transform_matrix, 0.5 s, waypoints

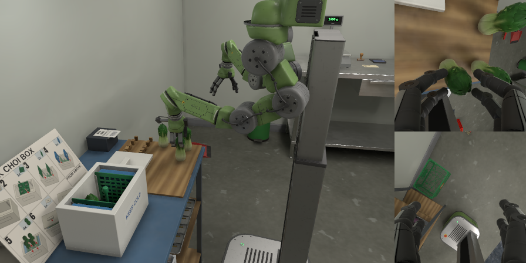R 361 -486 187, 10 -11 -99, -77 -64 -1, 126, tips 18 -74 147, 18 74 147, -18 74 147, -18 -74 147. L 437 42 117, 5 -38 -92, 13 -92 38, 42, tips 19 29 147, 18 -29 147, -18 -29 147, -18 29 147. Base. Camera -26 1199 759, 28 -86 -44, -95 -31 -1
right matrix: 0.629 -0.770 0.104 0.361 -0.763 -0.638 -0.107 -0.486 0.149 -0.012 -0.989 0.187; gripper: 0.126; thumb: 0.018 -0.074 0.147; index: 0.018 0.074 0.147; middle: -0.018 0.074 0.147; ring: -0.018 -0.074 0.147
left matrix: 0.991 0.126 0.047 0.437 0.135 -0.915 -0.380 0.042 -0.005 0.383 -0.924 0.117; gripper: 0.042; thumb: 0.019 0.029 0.147; index: 0.018 -0.029 0.147; middle: -0.018 -0.029 0.147; ring: -0.018 0.029 0.147
base: 0.000 0.000 0.000

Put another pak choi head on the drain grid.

left matrix: 0.991 0.127 0.049 0.437 0.136 -0.915 -0.380 0.043 -0.003 0.383 -0.924 0.114
